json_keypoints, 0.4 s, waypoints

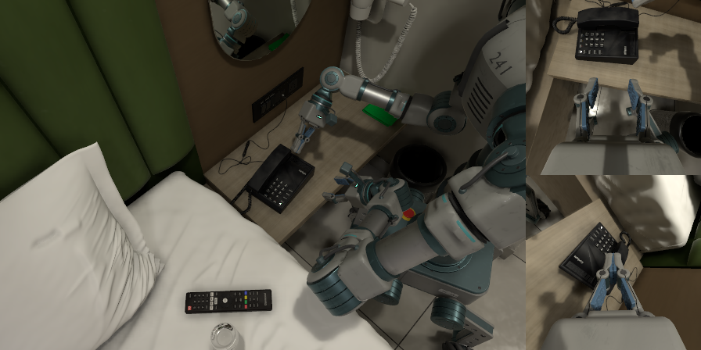R 476 -43 160, 19 75 -64, 72 34 61, 0. L 333 35 136, 69 -25 -68, -25 -96 10, 50. Base. Camera 267 632 1106, 23 -49 -84, -92 -40 -3
{"right": {"points": [453.5, -132.4, 237.1, 468.6, -46.2, 154.4, 483.0, -39.4, 166.5]}, "left": {"points": [250.1, 65.5, 217.5, 324.1, 1.5, 139.6, 341.7, 68.9, 132.5]}, "base": [0.0, 0.0, 0.000]}

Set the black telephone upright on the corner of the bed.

{"right": {"points": [453.4, -132.5, 237.1, 468.6, -46.3, 154.4, 483.0, -39.6, 166.5]}, "left": {"points": [250.1, 65.4, 217.5, 324.1, 1.4, 139.6, 341.7, 68.7, 132.4]}, "base": [14.9, -5.9, 0.000]}
